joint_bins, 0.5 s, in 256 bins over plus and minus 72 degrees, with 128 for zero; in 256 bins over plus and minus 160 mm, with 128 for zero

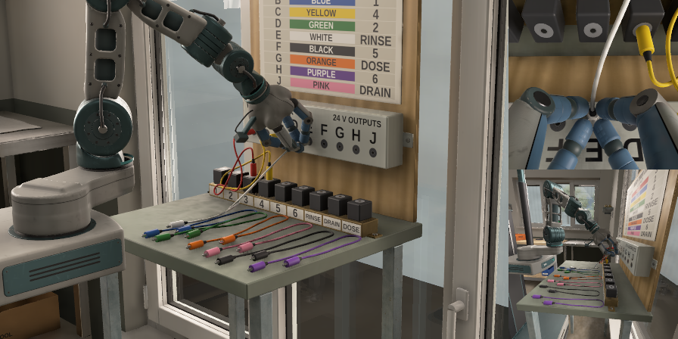R joints -20 53 -3 133 -23 10 -66, 631 -57 158, 69 1 -72, 50 71 49, 14, tips 0 -19 157, 17 0 156, 0 14 156, -14 0 156. Torso joints 577. Base. Camera -643 -1367 523, 64 73 -23, 75 -66 -2

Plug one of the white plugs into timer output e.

128 128 128 128 128 128 128 0 128 146 116 104 128 107 128 103 107 152 128 107 128 128 128 128
